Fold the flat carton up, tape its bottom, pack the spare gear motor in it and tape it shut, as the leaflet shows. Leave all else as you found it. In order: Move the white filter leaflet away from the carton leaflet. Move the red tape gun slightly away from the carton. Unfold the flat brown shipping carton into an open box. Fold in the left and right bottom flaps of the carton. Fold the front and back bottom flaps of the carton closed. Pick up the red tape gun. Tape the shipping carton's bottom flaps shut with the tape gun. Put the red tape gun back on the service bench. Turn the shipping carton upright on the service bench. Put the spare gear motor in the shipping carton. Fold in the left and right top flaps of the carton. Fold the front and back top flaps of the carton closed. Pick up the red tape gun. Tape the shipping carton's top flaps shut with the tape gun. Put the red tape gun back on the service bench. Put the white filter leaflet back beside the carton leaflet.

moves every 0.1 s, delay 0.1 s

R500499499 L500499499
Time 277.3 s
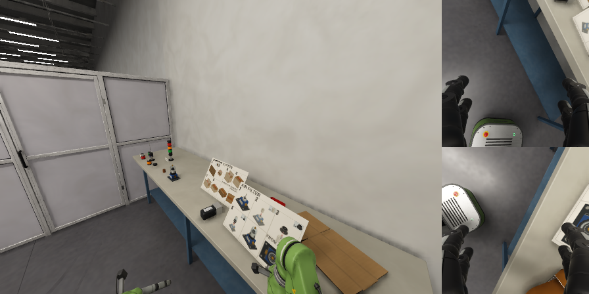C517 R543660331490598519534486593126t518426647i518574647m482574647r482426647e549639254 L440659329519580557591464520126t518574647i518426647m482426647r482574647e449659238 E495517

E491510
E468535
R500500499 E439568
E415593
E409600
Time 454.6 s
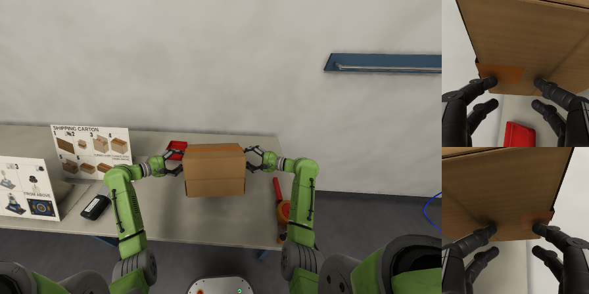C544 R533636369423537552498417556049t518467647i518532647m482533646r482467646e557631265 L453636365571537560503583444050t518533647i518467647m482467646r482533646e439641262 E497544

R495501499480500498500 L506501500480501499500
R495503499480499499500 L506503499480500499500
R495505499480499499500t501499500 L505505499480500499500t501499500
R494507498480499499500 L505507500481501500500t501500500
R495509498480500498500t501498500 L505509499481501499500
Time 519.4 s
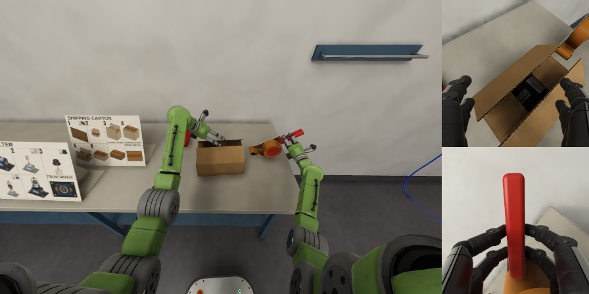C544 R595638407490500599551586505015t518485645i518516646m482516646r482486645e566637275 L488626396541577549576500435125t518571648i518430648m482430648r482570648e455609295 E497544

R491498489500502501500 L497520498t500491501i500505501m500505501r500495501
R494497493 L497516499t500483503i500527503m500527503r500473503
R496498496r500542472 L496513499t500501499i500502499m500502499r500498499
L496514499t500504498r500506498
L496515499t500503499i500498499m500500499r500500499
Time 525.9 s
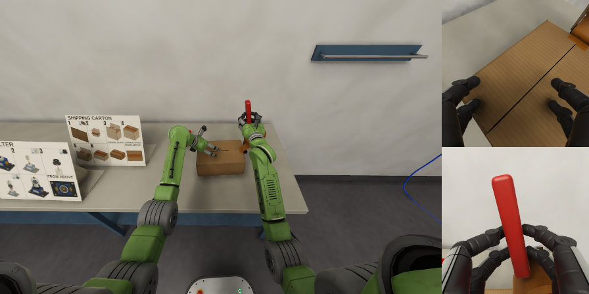C544 R531597399493500600600497507015t517484646i518515645m482521646r482490645e545630267 L484646397542576549576500435100t518558647i518442646m482440647r482558646e453618291 E497544

R472498498500500499500i499458470m499450466r498533479
R472500497499500500500i499458470m499449466r498533479 Lm500502500
R474502497499500499500i499456469m499453465r498540474 Lr500501500
R477501498500499497500i499456469m499456467r498543472
R478500498500499496500i499456469m499456467r499543472 Lm500501501r500499501
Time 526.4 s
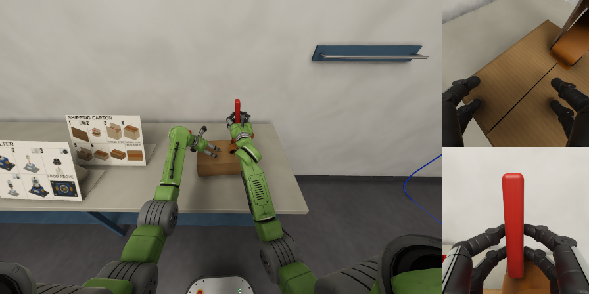C544 R519596398493500600599492507015t519484645i518515645m482515645r482484646e543630268 L485646397543576549576500435100t518558647i518442646m482441646r482562646e454618291 E497544

R482500498500500496500i499456469m499455467r499543472 Lr500498501
R487500499500500497500i499456470m499455468r499542473
R493500499i499456469m499455467r499543472 L500501498r500497500
Ri499456469m499455467r499543472 L500496498m500502500
Ri499456469m499455467r499543472 L495489497r500497500
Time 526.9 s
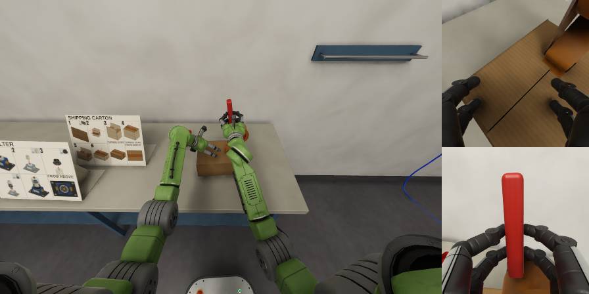C544 R512596398493500600599487507015t519484645i518515645m482515645r482485646e540630270 L484646396542576549576500435100t518558647i518442646m482441647r482560647e454618291 E497544

Ri499456470m499455468r499543473 L487481496m500501500
Ri499456469m499455468r499543472 L471480492500499500500
Ri499456469m499455468r499543472 L455483488500498500500m500499500
R497500499501500499500 L444486486501497499500
R493501499 L438487485
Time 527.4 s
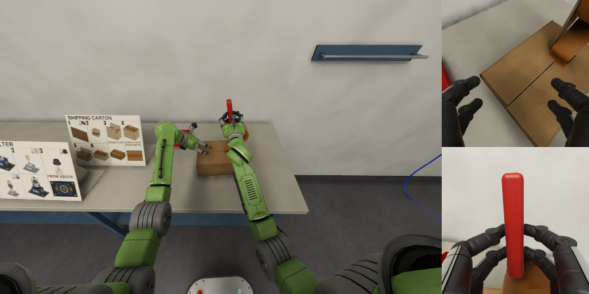C544 R512596398493500600599486507015t519484645i518515645m482515645r482485646e540630269 L468637392541576551577500437100t518558647i518442646m482442647r482558647e447617288 E497544

R488501498500500498500 L437488484500498499500
R484501498e497499502 L437487484500497500500e474499495
R481501498500500498500 L437487485501497500500
R479501498500500497500 L437488485501498499500
R479501498500500497500 L437488483501500499500
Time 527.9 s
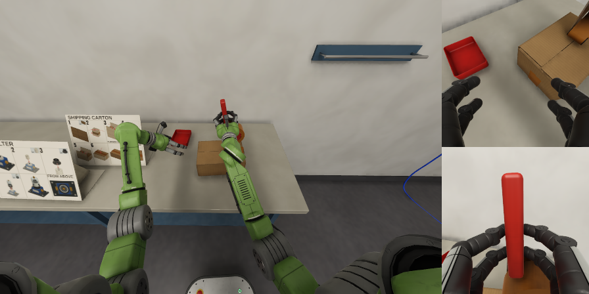C544 R505596397493500600598483507015t519484645i518515645m482516645r482485646e538629270 L439631386540574553580500440100t518558647i518442646m482442647r482558647e437616285 E497544

R479501497500500497500 L439488482501502499500
R485501498 L458491486501502499500
L483496493
hold
hold
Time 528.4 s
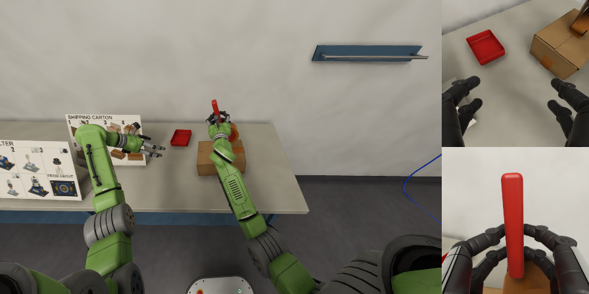C544 R498596397493500600598480507015t519484645i518515645m482516645r482485646e535628272 L418628380543573554579499438100t518558647i518442646m482442647r482558647e426612283 E497544

R503501499
hold
L501500500
hold
L502499500
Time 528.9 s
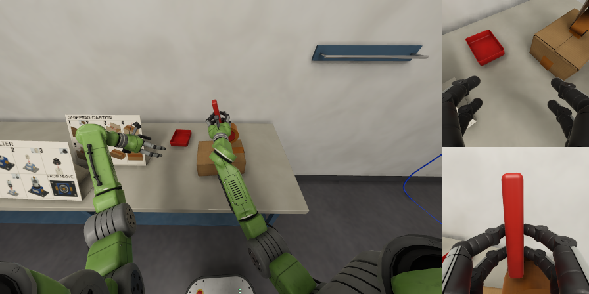C544 R498596397492500600598480507015t519484645i518515645m482516645r482485646e535628272 L418628380542573554579500438100t518558647i518442646m482442647r482558647e426612284 E497544

hold
hold
hold
R493501499500500499500 L477495491502503499500
R484501498501500498500 L452491482503506497500
